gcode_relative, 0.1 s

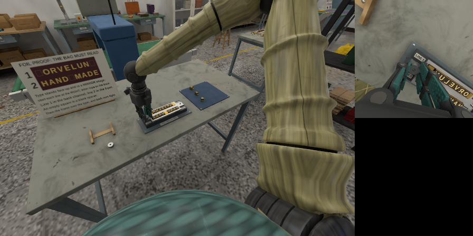R 640 -48 66, 1 1 -100, 50 -87 0, 23. Base. Camera 126 -29 542, 65 -25 -72, -36 -93 0

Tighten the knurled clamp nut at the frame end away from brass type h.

G91 G1 X0.3 Y0.9 Z-0.2 A-0.4 B0.2 C-5.8 S0.5
